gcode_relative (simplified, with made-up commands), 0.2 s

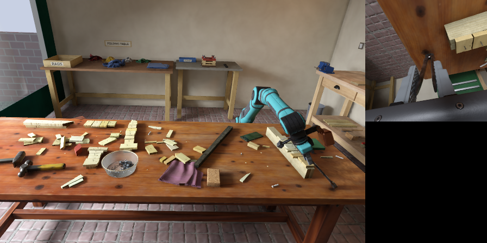R 1026 32 935, -1 54 -84, -100 -1 0, 27. Base. Camera 1915 -576 1543, -90 1 -44, 0 100 4

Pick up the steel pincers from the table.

G91 G1 X-4.4 Y1.4 Z21.3 A-7.7 B-0.3 C0.1 S16.7
